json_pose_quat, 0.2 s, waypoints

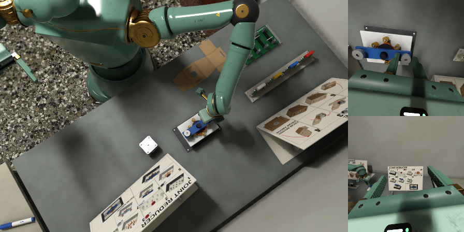R 440 -32 520, 60 78 -14, 79 -57 22, 110. L 310 519 105, -1 -1 -100, -61 79 0, 35. Base. Camera 588 420 1241, -22 -4 -98, -18 98 0
{"right": {"position": [0.440, -0.032, 0.520], "rotation": [0.222, -0.637, -0.408, -0.615], "gripper": 0.110}, "left": {"position": [0.310, 0.519, 0.105], "rotation": [0.003, 0.322, -0.947, 0.002], "gripper": 0.035}, "base": [0.000, 0.000, 0.000]}

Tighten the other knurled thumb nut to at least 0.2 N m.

{"left": {"position": [0.310, 0.519, 0.120]}}
